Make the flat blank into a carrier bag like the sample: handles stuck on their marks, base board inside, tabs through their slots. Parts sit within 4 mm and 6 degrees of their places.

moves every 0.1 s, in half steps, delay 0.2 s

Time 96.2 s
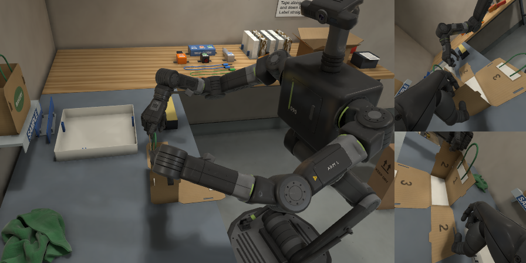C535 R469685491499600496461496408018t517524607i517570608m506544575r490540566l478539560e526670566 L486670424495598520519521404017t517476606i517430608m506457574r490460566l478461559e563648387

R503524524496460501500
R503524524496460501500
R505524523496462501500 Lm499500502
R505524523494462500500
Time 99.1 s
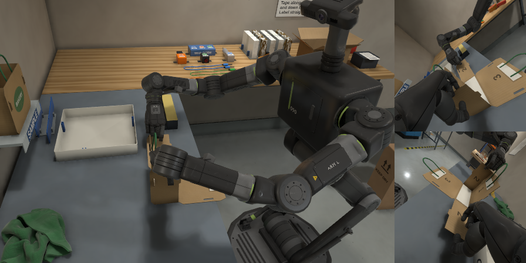C535 R471692499502599489518489402021t518521607i517570608m506544575r490540566l478539560e525669565 L486670424495598520519521404017t517476606i517430608m506457574r490460566l478461559e563649387

R514432441480498496500t499506498
R515440433480500496500
R515446427479500495500
R515458430479500495500t500503501 Lm500498504
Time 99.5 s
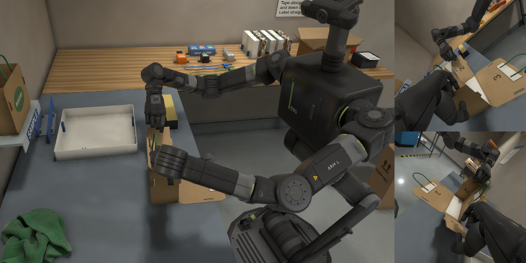C535 R473678490504598478518478404018t517524605i517570608m506544575r490540566l478539560e522667561 L486670424495598520519521404017t517476606i517430608m506457574r490460566l478461559e563648387

R515468433480500496500t500501503
R514476438483500496500t500499503
R513484445486500496500t500497503
R509490454487500498500t500496503 Lm499499503
